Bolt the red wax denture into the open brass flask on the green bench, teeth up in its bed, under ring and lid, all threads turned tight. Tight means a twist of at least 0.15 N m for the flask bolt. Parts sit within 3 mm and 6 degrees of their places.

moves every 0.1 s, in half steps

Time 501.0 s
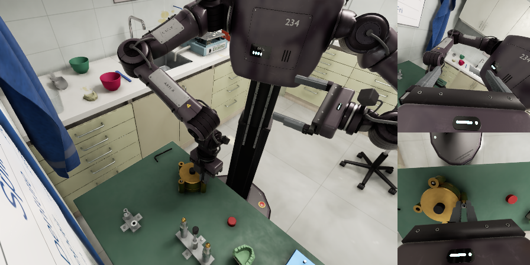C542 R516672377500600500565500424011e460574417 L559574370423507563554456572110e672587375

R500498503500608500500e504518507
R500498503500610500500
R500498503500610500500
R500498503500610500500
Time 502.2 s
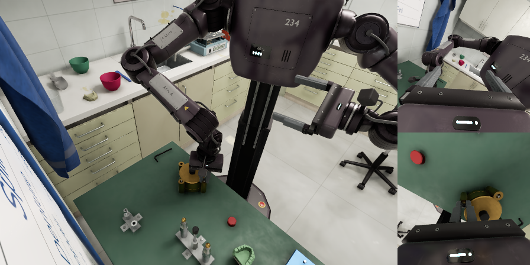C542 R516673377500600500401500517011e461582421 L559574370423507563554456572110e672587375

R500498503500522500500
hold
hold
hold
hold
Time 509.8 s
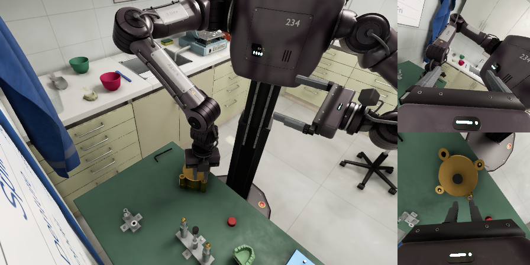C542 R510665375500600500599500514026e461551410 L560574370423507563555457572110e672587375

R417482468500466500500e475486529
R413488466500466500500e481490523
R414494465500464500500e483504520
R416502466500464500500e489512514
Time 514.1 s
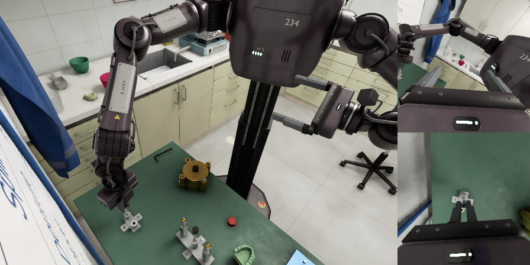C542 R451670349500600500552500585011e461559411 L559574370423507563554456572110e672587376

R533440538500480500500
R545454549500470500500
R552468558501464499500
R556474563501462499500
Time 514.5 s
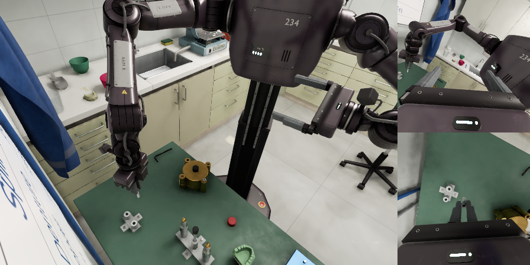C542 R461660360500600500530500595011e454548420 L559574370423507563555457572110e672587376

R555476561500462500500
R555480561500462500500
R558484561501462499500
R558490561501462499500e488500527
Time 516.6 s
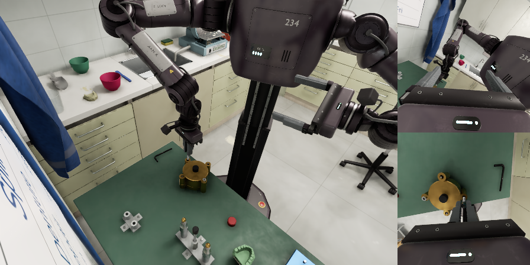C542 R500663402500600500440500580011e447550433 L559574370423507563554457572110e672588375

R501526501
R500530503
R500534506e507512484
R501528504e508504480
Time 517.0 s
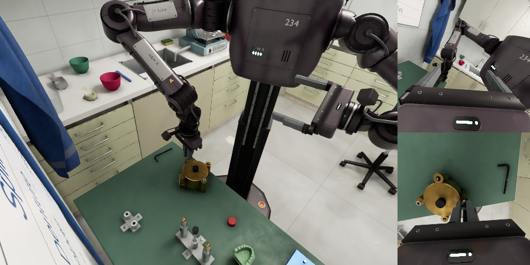C542 R500670402500600500440500580011e448553431 L559574370423507563554456572110e672588375

R501518504e507502484
R501508504e507502490
R501502504e503496491
Re501498496
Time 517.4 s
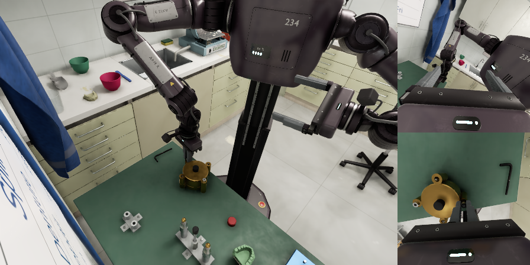C542 R500671402500600500440500580011e449553429 L559574370423507563554456572110e672587375

hold
hold
R500500503500546500500
R501500504500592500500e489532528
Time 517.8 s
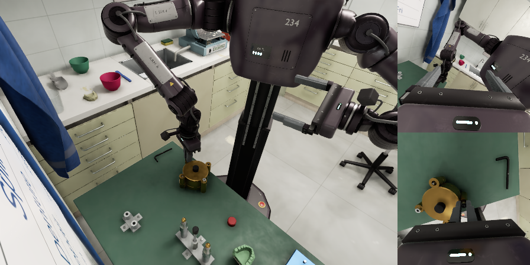C542 R500671402500600500461500592011e449554430 L559574370423507563554456572110e672587375

R500500503501608499500
R500500503501610499500
R500500503500610500500
R500500503500608500500
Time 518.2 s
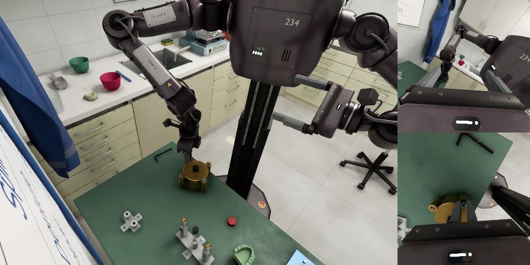C542 R500671403500600500542500591011e447561435 L559574370423507563554456572110e672587375

R500500503501608499500
R500500503500610500500
R500500503500610500500e499514510
R500500503501610499500
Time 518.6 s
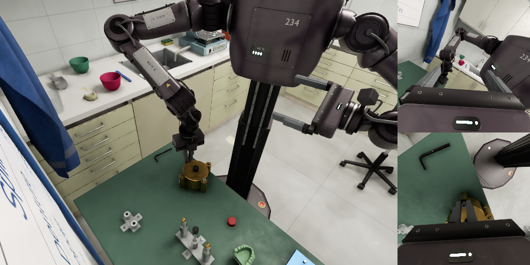C542 R500672403500600500596500529011e447564439 L559574370423507563554457572110e672587375

R500500503500608500500
R500500503500608500500e499510507
R500500503499610499500
R500500503499610499500
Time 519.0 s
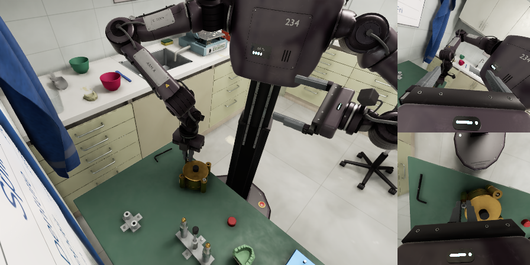C542 R500672403500600500586500449011e447567441 L559574370423507563554456572110e672587375

R500500503500610500500
R500500503500608500500e501510504
R500500503499610499500
R500500503500610500500
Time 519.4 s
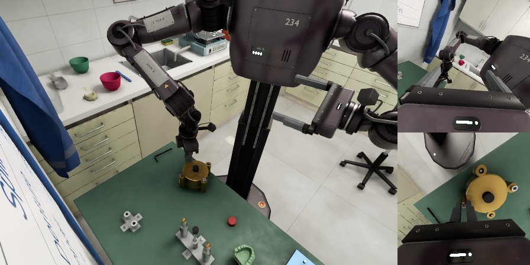C542 R500672403500600500519500402011e447570443 L559574370423507563555457572110e672587375

R500500503500608500500
R500500503499608499500e503508506
R500500503500610500500
R500500503500610500500
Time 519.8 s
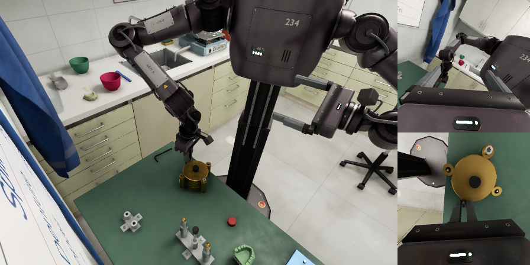C542 R500672403500600500440500420011e447572445 L559574370423507563554456572110e672587375

R500500503500610500500
R500500503500610500500e501508504
R500500503500608500500
R500500503500608500500
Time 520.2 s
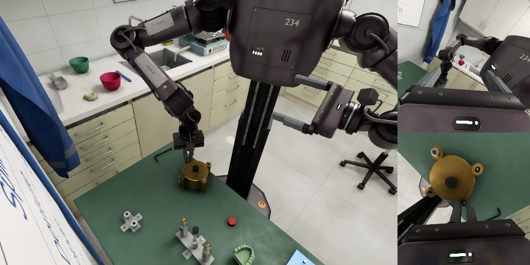C542 R500672403500600500400500491011e447574447 L559574370423507563554456572110e672587375

R500500503500610500500
R500500503500602500510
R500500503500562500500e501502499
R500500503500522500500
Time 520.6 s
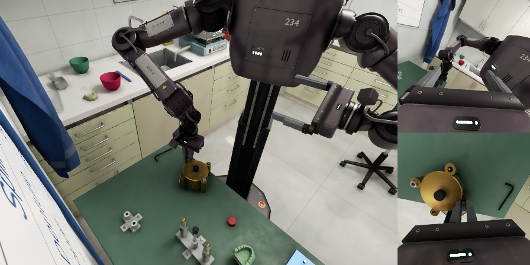C542 R500672403500600500412500548015e448576449 L559574370423507563555457572110e672587375

hold
hold
R500498500
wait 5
R501500501
hold
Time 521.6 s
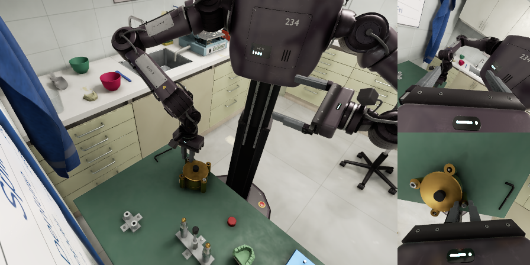C542 R500672402500600500413500549021e448576448 L559574370423507563554456572110e672587375

hold
hold
R500498500500454500500
R500498500500406500500
R500500503500392500500
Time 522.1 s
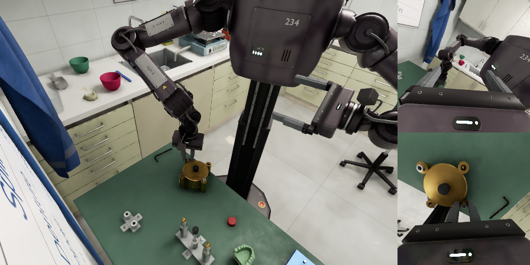C542 R500672402500600500400500505021e448576448 L559574370423507563554456572110e672587375

R501500504500392500500e497488489
R501498501500390500500
R501498501500390500500
R500500503500390500500
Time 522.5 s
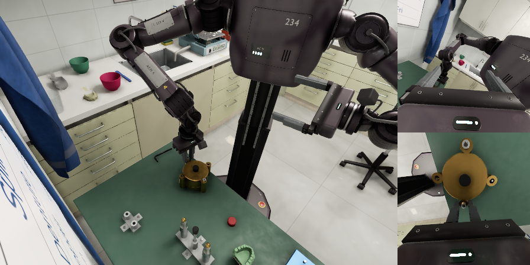C542 R500672402500600500429500429021e447574446 L559574370423507563554456572110e672587375

R500498503499392499500e498486490
R500498503499390499500
R500498503499390501500
R501500501499392501500
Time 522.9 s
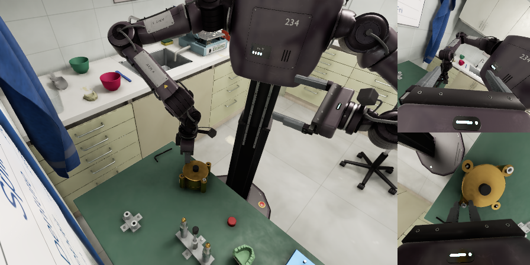C542 R500672402500600500505500400021e447571444 L559574370423507563554456572110e672587375

R501498501500390500500e501488484
R500498503500390500500
R501498501500390500500
R501500501500392500500e500488486
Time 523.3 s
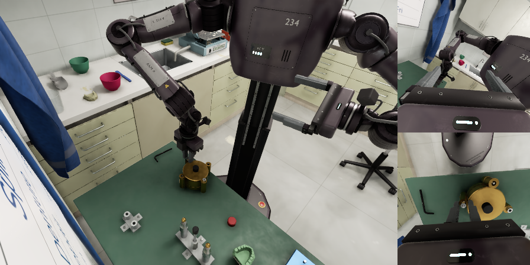C542 R501672402500600500578500437021e447569442 L559574370423507563554456572110e672587375

R500500503500392500500
R500498503500390500500
R501498501499390499500e498480487
R501498501499390499500
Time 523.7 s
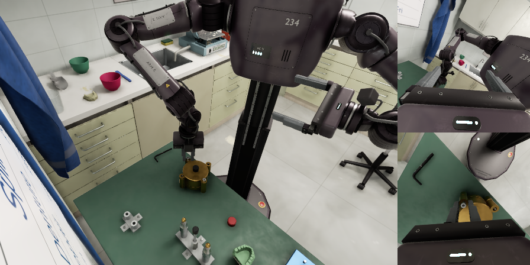C542 R500672402500600500599500516021e447565439 L559574370423507563555457572110e672587375

R499498501500390500500
R500500503500392500500
R500500503500392500500
R500498503500390500500e504484482
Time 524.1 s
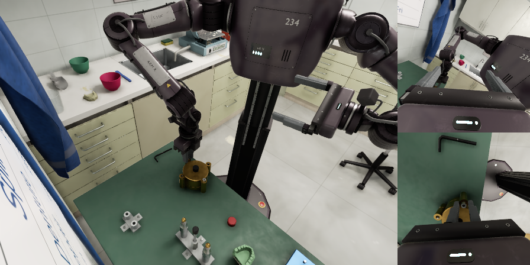C542 R500672403500600500555500584021e447562437 L559574370423507563554456572110e672587375

R500498500499390499500
R501498501500390500500
R500498503500392500500e504482482
R500500503500400500500
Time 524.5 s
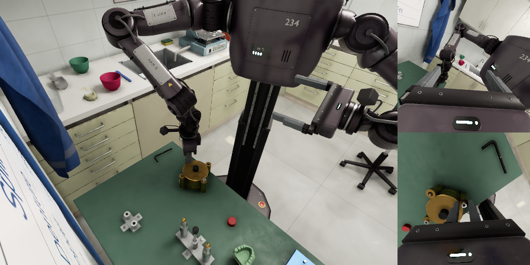C542 R500672402500600500476500597021e448559433 L559574370423507563554456572110e672587375

R501500501500406500500e509478473
R500498503500432500500e508470472
R500498503499470499500
hold
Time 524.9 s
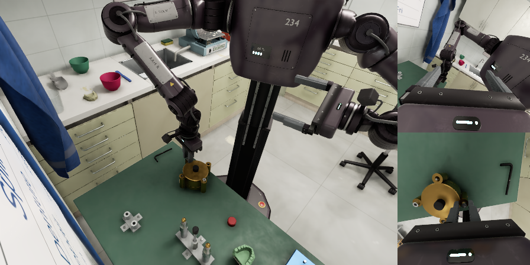C542 R500672402501600500439500580021e449554429 L559574370423507563555456572110e672587375

R500500503500500500479
hold
hold
hold
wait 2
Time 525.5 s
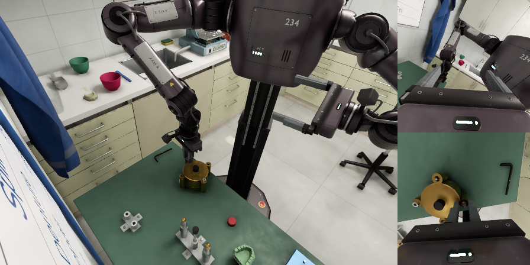C542 R500672402500600500440500580021e449554429 L559574370423507563554456572110e672587375

hold
hold
hold
hold
R501498501499548501500
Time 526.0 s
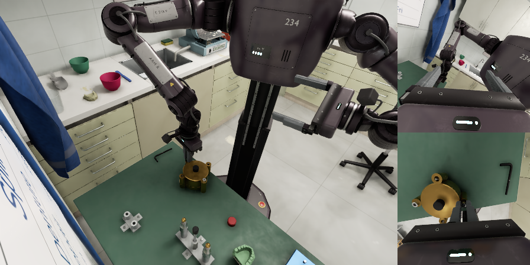C542 R500672403500600500440500580011e449554429 L559574370423507563554456572110e672587375

R501498501500594500500e493528524
R501498501500608500500
R501498501500608500500
R501498501500608500500
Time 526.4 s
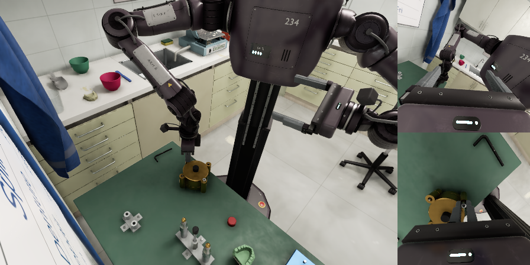C542 R500672403500600500512500599011e448560434 L559574370423507563554457572110e672587375

R501498501500610500500
R501498501500610500500
R501498501500610500500
R501498501500610500500
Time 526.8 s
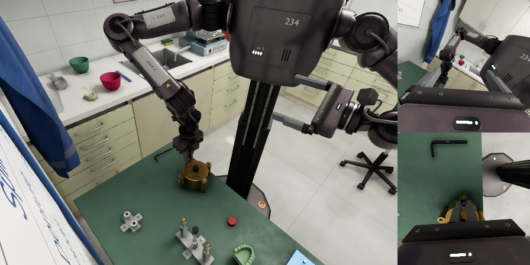C542 R500672402500600500582500557011e447564438 L559574370423507563554456572110e672587375

R501498501500610500500e500510506
R501498501500608500500
R501498501500608500500
R501498501500610500500
